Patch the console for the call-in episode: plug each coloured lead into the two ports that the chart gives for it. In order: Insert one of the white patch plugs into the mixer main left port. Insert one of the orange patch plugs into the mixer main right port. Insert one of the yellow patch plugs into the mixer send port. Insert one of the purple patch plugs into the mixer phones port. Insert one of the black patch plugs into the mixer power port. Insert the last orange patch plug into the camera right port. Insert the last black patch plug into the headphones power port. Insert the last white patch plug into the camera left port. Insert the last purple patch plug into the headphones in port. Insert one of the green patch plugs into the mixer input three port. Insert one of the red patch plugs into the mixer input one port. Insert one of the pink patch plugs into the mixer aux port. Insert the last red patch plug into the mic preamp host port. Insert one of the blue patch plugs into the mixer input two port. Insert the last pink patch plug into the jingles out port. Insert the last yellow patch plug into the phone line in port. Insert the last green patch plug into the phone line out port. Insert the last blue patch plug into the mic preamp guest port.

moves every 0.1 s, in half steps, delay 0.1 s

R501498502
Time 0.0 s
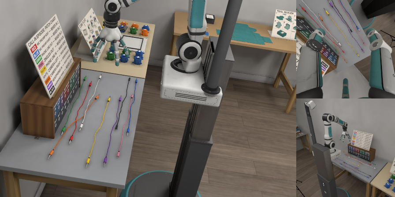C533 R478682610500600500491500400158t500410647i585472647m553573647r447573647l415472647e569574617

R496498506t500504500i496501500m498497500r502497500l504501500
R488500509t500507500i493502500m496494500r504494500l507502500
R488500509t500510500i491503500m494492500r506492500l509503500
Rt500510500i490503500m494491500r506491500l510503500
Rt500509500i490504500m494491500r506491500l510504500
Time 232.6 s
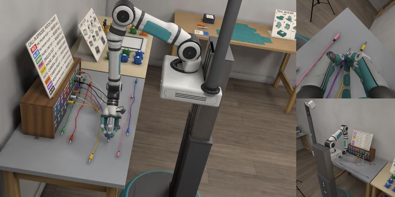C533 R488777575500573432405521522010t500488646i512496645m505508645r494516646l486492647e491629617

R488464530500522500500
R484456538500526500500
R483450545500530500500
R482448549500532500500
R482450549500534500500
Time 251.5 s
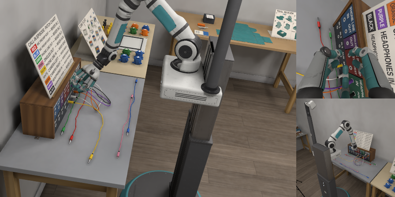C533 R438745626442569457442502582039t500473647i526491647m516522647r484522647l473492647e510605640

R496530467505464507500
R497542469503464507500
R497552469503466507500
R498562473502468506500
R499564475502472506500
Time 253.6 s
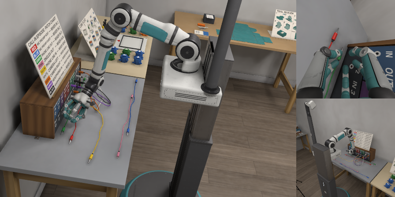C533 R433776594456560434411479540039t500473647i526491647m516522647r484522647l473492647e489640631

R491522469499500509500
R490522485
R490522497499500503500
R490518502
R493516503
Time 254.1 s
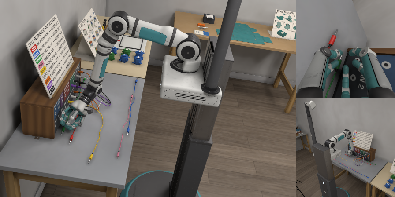C533 R431782589453558433412476540039t500473647i526491647m516522647r484522647l473492647e487647628

R493510503
R497510503
R497506503
hold
R500502500
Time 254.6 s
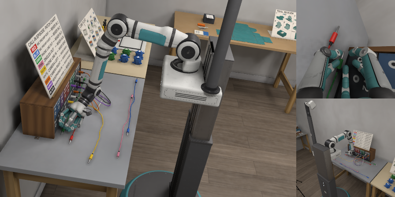C533 R429785590453558433412476541039t500473647i526491647m516522647r484522647l478492645e486651628

Rl495500502
Rl494500502
R502500499500500500500l493500502
R501500497510502498500l492500502
R500498496520504497500
R500498494526506497500l491500502
R502500495526508497500
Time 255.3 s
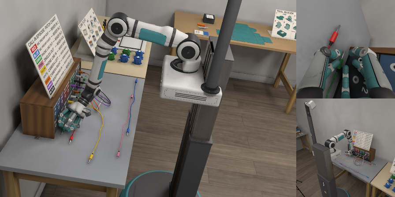C533 R428785589453565440412474540039t500473647i526491647m516522647r484522647l475492646e487645623

R502502495526508497500
R503504497525506497500l495498501
Rl497498501
R503500501
hold
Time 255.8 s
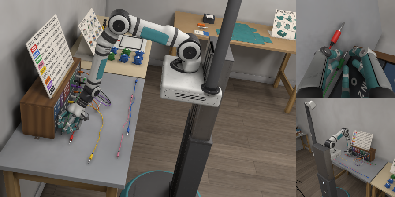C533 R428786588452576456413468539039t500473647i526491647m516522647r484522647l472493647e488641617

Rl498497502
Rt500502500i498501500m498498500r501498500l500498501
R503500503t500505500i495502500m497496500r503496500l505500500
R501502504t500505500i492503500m497496500l508501500
R500502506t500505500i495502500m496495500r504496500l505501500
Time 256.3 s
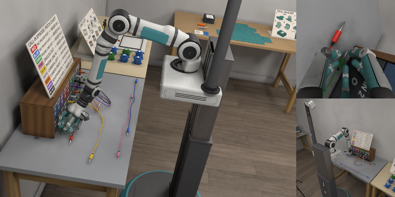C533 R429787589452576456413468539033t500476647i524492647m515520647r485520647l475492647e488641617

R500502506t500505500i494502500m496495500r504495500l505501500
Rt500505500m497495500l506502500
R501498504t500504498i494502497m497496497r503495497l506502497
Rt500508496i488504494m493490494r507490494l512504494
Rt500501500i499500500m499500500r501498500l502501500
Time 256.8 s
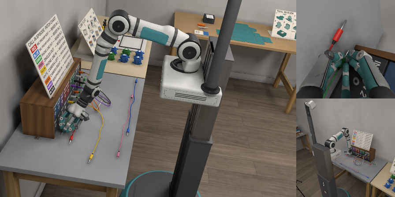C533 R428787589452576456413468539016t500484645i514496645m509512645r491515646l484493646e487642617

R501498502l500502501
Rr496499502l498503502
hold
hold
R501502502m501500500r497499500l499502500
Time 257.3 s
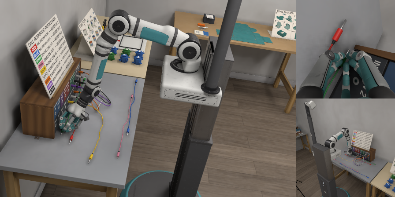C533 R428787589452576456413468539017t500483646i515495646m509514647r491515647l484494647e487642617

R501504502l499502500
R501504502r496498500
R503504501
Rr496496499
R504498499
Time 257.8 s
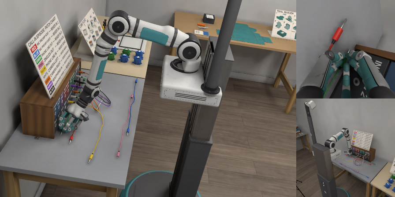C533 R428788589452576456414468539018t500483647i516495646m510514647r492516647l484495647e487643618

R504496494r495495499
R505494485
R504494477r496494499l501502499
R503494473
R502496482l502503498
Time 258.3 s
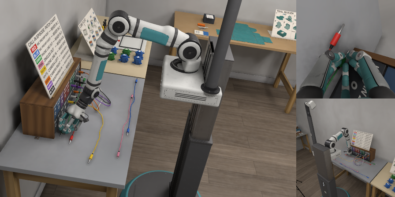C533 R428787586452576456413468539019t500483647i516495646m510514647r488515647l481493648e487642615

Rr499494498l503504497
Rr500494498l504504497
Rl504505497
Rr501494498
R502498493l504506498
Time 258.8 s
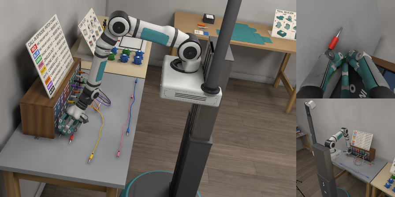C533 R428787584452576456413468539019t500483647i516495646m510514647r487515648l483493647e487642613

R501498480r502494497
R501496463r502493497l504507498
R500496449r502493497
R500496438
R501498429r502492497l503507498
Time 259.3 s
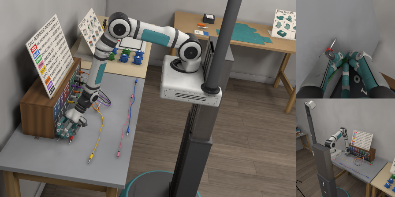C533 R428787573452576456413468539019t500483647i516495646m510514647r489515647l484493647e488642605

R502496425
R506496423r502492496l502508498
R508498424r501492496
R513498425r500491496
R517498430
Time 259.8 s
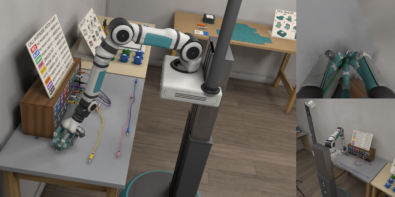C533 R429787552452576456413468539017t500483647i516495646m510514647r492514646l482494647e491643591

R519498437l504508497
R518498451r497493498
R514498463r496493498l506507496
R511498477500500500500r495494499l508506496
Rr498503502l502499500
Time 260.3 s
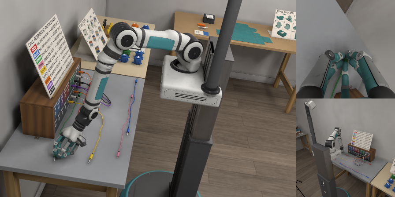C533 R432787540452576456414468539015t500483647i516495646m510514647r491509644l483499646e494643583

Rr498504502l500497500
Rr499505502l500497500
Rr499503501l500497500
hold
R500496500t500498500i503499500m501502500r498502500l498498500
R498488501497498497500t500494500i506498500m503505500r497505500l494498500
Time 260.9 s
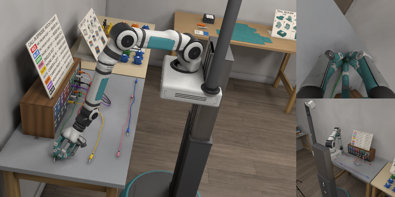C533 R433787540452576456413468539018t500483647i516495647m510514647r490513646l484495646e495643582

R495480504495496491500t500491500i509497500m505507500r495507500l491497500
R490478508490496485500t500491500i509497500m505507500r495508500l491497500
R485478510486494480500
R483482511485494478500
R483486511485494478500
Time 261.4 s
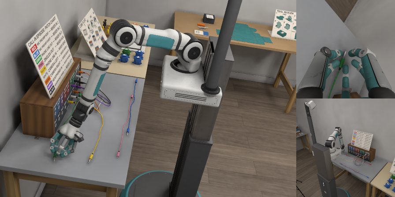C533 R430783540463577448409482538037t500473647i526492646m515521646r485522646l475492646e492641589

R484494508485494476500
R485502510483494472500
R489508510484494474500
R496512508487496481500
R501514504491498488500
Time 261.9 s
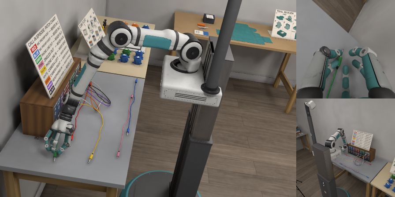C533 R426783542483575436406508534039t500472647i526491646m516522646r484523646l474491646e488650596

R503514501
R503510501
R503508501
R501504504
hold
